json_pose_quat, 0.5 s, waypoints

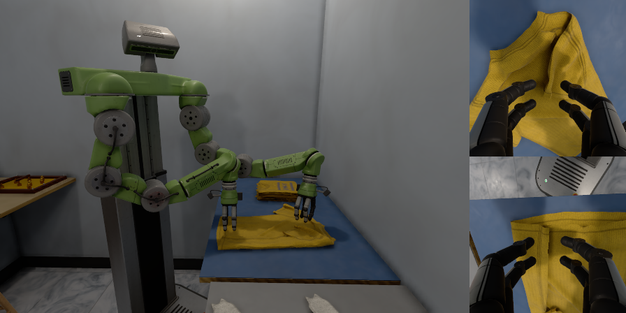R 318 99 56, 10 -15 -98, -47 87 -18, 41, tips 18 -29 146, 18 29 146, -18 28 146, -18 -28 146. L 569 295 65, -3 -26 -96, -11 -96 26, 38, tips 18 27 146, 18 -26 147, -18 -27 147, -18 27 147. Base. Camera 777 -651 563, -49 84 -24, 87 50 -1
{"right": {"position": [0.318, 0.099, 0.056], "rotation": [0.029, -0.244, 0.965, -0.087], "gripper": 0.041, "thumb": [0.018, -0.029, 0.146], "index": [0.018, 0.029, 0.146], "middle": [-0.018, 0.028, 0.146], "ring": [-0.018, -0.028, 0.146]}, "left": {"position": [0.569, 0.295, 0.065], "rotation": [0.133, 0.990, -0.056, -0.007], "gripper": 0.038, "thumb": [0.018, 0.027, 0.146], "index": [0.018, -0.026, 0.147], "middle": [-0.018, -0.027, 0.147], "ring": [-0.018, 0.027, 0.147]}, "base": [0.000, 0.000, 0.000]}

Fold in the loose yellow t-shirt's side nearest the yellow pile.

{"right": {"position": [0.329, 0.086, 0.088], "rotation": [0.008, -0.112, 0.993, 0.017], "thumb": [0.018, -0.028, 0.146]}, "left": {"position": [0.560, 0.311, 0.120], "rotation": [0.110, 0.993, -0.040, 0.008], "index": [0.018, -0.027, 0.147], "middle": [-0.018, -0.028, 0.147]}}
